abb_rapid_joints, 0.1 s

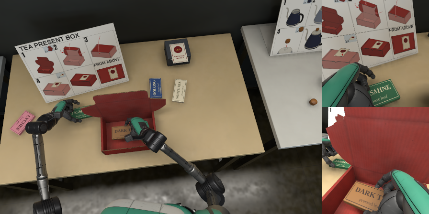R joints 47 14 -36 117 26 -83 61, 529 52 869, 0 56 -83, 100 1 1, 35, tips 17 12 125, 14 79 125, 6 45 63, -11 43 56, -22 42 51. L joints 48 34 -5 86 57 -74 23, 661 276 843, 6 -56 -83, -99 -11 0, 51, tips 15 -1 125, 15 -92 125, 6 -43 75, -10 -40 66, -22 -39 60. Torso joints 148. Base. Camera 190 -62 1898, 39 -4 -92, -12 -99 0
T_ROB_R: MoveAbsJ [47.1,13.6,-35.8,117.0,26.0,-83.5,61.0], vmax, fine, tool0;
T_ROB_R: g_MoveTo 34.7;
T_ROB_R: Set_thumb [17.4,12.2,124.6];
T_ROB_R: Set_index [14.4,79.3,125.2];
T_ROB_R: Set_middle [6.0,44.7,62.9];
T_ROB_R: Set_ring [-10.5,42.7,55.8];
T_ROB_R: Set_little [-22.0,41.6,50.9];
T_ROB_L: MoveAbsJ [48.0,33.7,-4.8,86.4,56.7,-73.7,22.8], vmax, fine, tool0;
T_ROB_L: g_MoveTo 51.5;
T_ROB_L: Set_thumb [15.3,-1.2,124.5];
T_ROB_L: Set_index [15.5,-92.1,125.4];
T_ROB_L: Set_middle [6.2,-43.4,74.7];
T_ROB_L: Set_ring [-9.9,-40.2,65.8];
T_ROB_L: Set_little [-21.6,-39.0,60.0];
Set_torso [147.6];
Set_base [0.0,0.0,0.0];

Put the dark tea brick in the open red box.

T_ROB_R: MoveAbsJ [43.4,14.9,-36.7,116.0,24.3,-78.7,60.1], vmax, fine, tool0;
T_ROB_R: g_MoveTo 19.3;
T_ROB_R: Set_thumb [18.7,33.5,121.5];
T_ROB_R: Set_index [17.4,59.4,122.3];
T_ROB_R: Set_middle [6.0,44.7,62.8];
T_ROB_R: Set_ring [-10.7,42.6,55.7];
T_ROB_R: Set_little [-21.5,41.6,50.9];
T_ROB_L: g_MoveTo 51.4;
T_ROB_L: Set_thumb [15.4,-1.2,124.5];
T_ROB_L: Set_middle [6.0,-43.5,75.1];
T_ROB_L: Set_ring [-10.8,-40.3,66.2];
T_ROB_L: Set_little [-21.4,-39.1,60.1];
